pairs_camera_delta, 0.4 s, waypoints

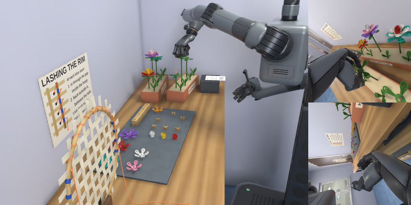R 466 -66 1434, -11 -3 -99, -80 59 7, 50, tips 17 13 124, 27 79 125, 6 80 125, -16 80 121. L 157 -255 1572, 4 92 40, 79 -28 55, 5, tips 17 -30 108, 25 -59 109, 6 -44 67, -13 -42 60. Base. Camera 1491, -5 -91 -41

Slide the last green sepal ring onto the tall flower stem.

R: position x=+0 y=+0 z=+0 grip=+1 thumb thumb_x=+0 thumb_y=-1 thumb_z=+0 index index_x=+0 index_y=+0 index_z=+0 middle middle_x=+0 middle_y=+0 middle_z=+0 ring ring_x=+0 ring_y=+0 ring_z=+0 | L: position x=+0 y=+0 z=+0 grip=+7 thumb thumb_x=+0 thumb_y=+5 thumb_z=+0 index index_x=+1 index_y=-6 index_z=+0 middle middle_x=+0 middle_y=+0 middle_z=+0 ring ring_x=+0 ring_y=+0 ring_z=+0
